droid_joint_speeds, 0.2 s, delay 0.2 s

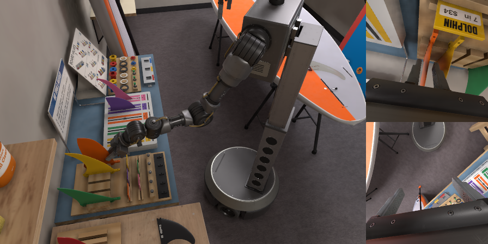R joints 139 18 -89 135 -63 43 -142, 302 -96 507, 0 0 -100, 0 100 0, 110. L joints 21 9 49 77 -2 -53 -14, 546 666 75, 57 43 -70, -60 80 0, 26. Torso joints 925. Base. Camera -126 1166 1105, 32 -60 -73, -89 -46 -1

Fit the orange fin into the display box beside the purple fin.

[0.00, 0.00, 0.00, -0.01, 0.00, 0.00, -0.01, 0.00, 0.07, 0.07, -0.02, -0.24, 0.01, 0.15, -0.01, 0.77, 0.000, 0.000, 0.000, 0.00]
